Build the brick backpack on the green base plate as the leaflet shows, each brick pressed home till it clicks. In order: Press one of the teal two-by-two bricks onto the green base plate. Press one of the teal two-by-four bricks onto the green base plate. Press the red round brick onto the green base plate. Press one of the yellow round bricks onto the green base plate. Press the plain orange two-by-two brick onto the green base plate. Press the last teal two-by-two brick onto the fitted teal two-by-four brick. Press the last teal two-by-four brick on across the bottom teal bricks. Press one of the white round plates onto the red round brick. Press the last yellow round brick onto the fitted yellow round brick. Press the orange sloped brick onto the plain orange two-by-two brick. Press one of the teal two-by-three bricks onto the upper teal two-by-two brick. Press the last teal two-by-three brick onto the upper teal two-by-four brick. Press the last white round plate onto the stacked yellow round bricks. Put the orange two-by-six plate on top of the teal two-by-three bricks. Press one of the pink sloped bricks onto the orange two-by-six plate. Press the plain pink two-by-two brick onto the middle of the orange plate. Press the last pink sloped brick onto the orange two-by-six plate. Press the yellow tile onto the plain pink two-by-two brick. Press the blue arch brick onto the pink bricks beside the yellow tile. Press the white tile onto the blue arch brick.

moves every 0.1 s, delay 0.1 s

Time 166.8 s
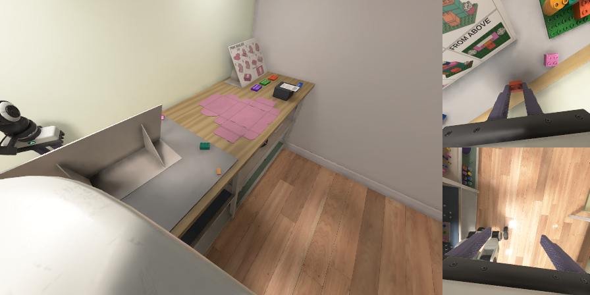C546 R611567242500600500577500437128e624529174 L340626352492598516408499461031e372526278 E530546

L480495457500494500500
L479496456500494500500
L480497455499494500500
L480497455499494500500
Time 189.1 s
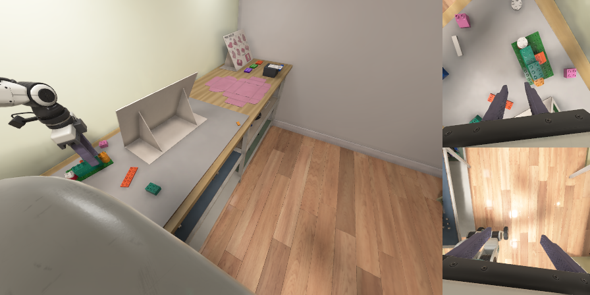C546 R611568242500600500577500437128e624529174 L380618345499600501452499588044e374515279 E530546

L547509481500524500500
L547509482500523500500
L548509483499523499500
L548508484499523499500
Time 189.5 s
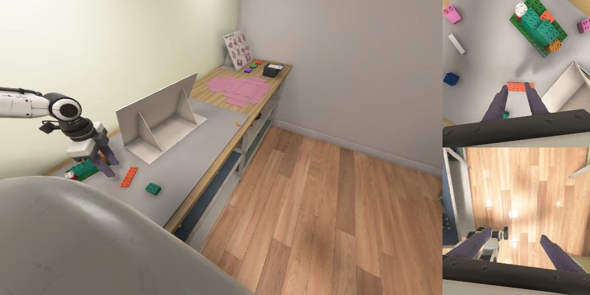C546 R611568242500600500577500437128e624529174 L401622337499600501486499599044e375513279 E530546

L548508485500523500500
L546509485500522500500
L544509485499522499500
L536510488499518499500
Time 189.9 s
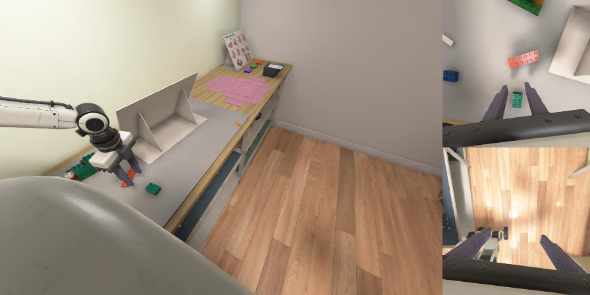C546 R611568242500600500577500437128e624529174 L422625330499600500521500598044e375519285 E530546

L524512492500511500500
L513510496500506500500
L506505498
hold
